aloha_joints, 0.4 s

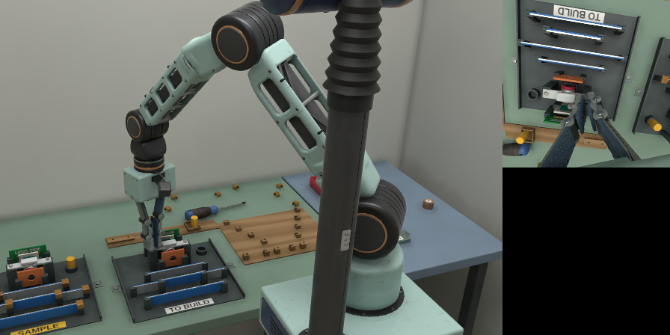R joints -47 35 -17 103 13 45 0, 439 277 79, 0 0 -100, -40 92 0, 7. Torso joints 382. Base. Camera -694 529 803, 83 -36 -43, -38 -92 3
[-0.824, 0.603, -0.294, 1.793, 0.235, 0.781, 0.003, 0.05, 0.382, 0.000, 0.000, 0.000]

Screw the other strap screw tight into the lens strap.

[-0.978, 0.642, -0.499, 1.792, 0.402, 0.811, 0.783, 0.00, 0.382, 0.000, 0.000, 0.000]
